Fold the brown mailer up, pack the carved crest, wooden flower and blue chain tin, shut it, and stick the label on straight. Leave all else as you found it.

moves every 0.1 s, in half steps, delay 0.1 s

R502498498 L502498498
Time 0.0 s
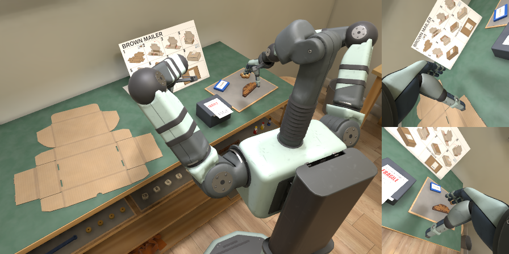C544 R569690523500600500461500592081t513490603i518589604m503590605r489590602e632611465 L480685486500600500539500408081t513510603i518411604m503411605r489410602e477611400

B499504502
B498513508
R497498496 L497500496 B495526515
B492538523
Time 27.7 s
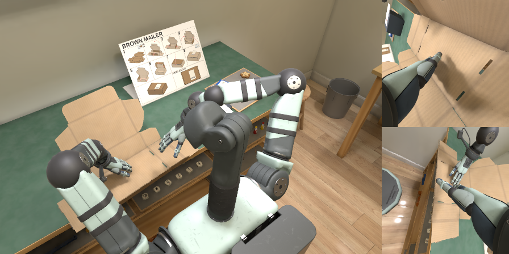C544 R498704436526597501404526494052t569554580i520616586m504622591r486619584e576634436 L429733424463593493429467438025t547413563i521380582m504370585r485378582e435637357

Rt450445496m500497498
Rt469471489m500499498r501496501 Lm510521517
Rt487489492
Rt498495496
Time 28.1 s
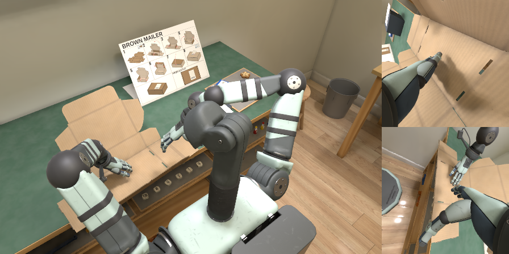C544 R498704436526597501404526494081t518473593i518610590m504612591r489611587e576634436 L429733424463593493429467438026t547413563i522380581m504371585r485378582e435637357

R495500497500502502500t498500500i500498502m500498502r500498502
R481506482501518504500t498504504i500495505m500495505r500495504
R463512467503534508500t498508507i500491507m500491507r500492507
R452516458503542510500t499511508i500489508m500489508r500490508 Lm510522517
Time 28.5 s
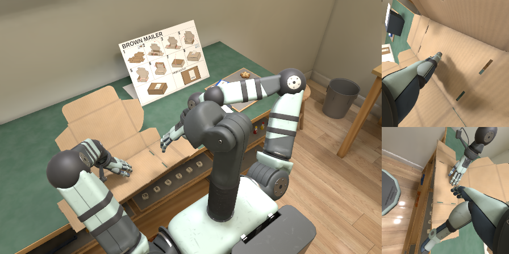C544 R496704435524597500403524499081t514470591i518609591m504609592r490609589e576634436 L429733424463593493429467438026t547413563i522380581m504371585r485378582e435637357

R449516457504544512500t500509506i500488508m500488508r500489508
R450516459504544512500t500506504i500489507m500488507r500488507
R448516459504546512500t500504502i500489506m500488505r500488506
R448518459501544510500t500504502i500489504m500488503r500488504
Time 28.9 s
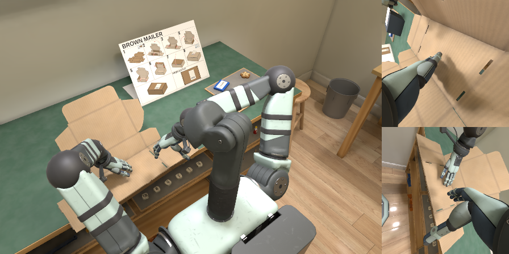C544 R486708426516599496406516530081t513481599i518596601m504596602r490597599e565629432 L429733424464593493429467438025t547413563i522380581m504371585r485378582e435637357

R450522463501540510500t500506503i500494503m500495502r500491502 Lm510522517
R462536471501530508500t500508504i500496501m500497501r500497500
R475552479501518506500t500508503i500497500m500497500r500497500
R484564486e434520503
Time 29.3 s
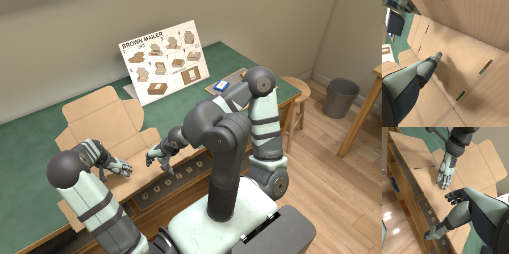C544 R476713419508600494417510555081t513487602i518586605m504586605r490585602e548625424 L429733424464593493429467438025t547413563i522380581m504371585r485378582e435637357

R489570492500502500500t500505501i500498500e437528513
R490564499t500503501i500498500e445530514
R487552508t500509502i500495501m500498500e456528514 Lm509523518
R480534517t500501500i500501500m499500500e470524516
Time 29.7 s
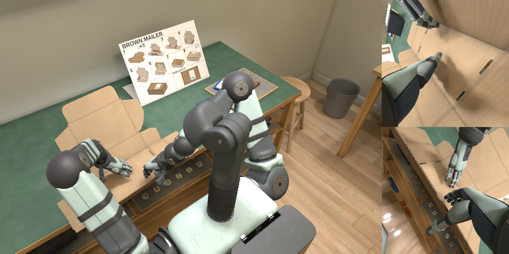C544 R473727417507600494419509558077t513493604i518583605m504583605r490583602e535630425 L429733424464593493429468438025t547413563i522380581m504371585r485378582e435637357

R475518526t500501500i500500501m500499500e480522517
R474510528i500503500m500501500e488518516
R477508525e490516514
R486514514e489516510
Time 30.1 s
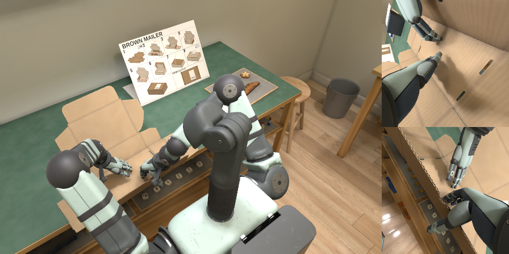C544 R468732422507600494419509558074t513496605i518582606m503582605r490583602e530634428 L429733424464593493429467438025t547413563i522380581m504371585r485378582e435637357

R495520505e487514508
R500524500e485514506
R502528500e483516507 L496516488
Re487516506 L503500493m509523517
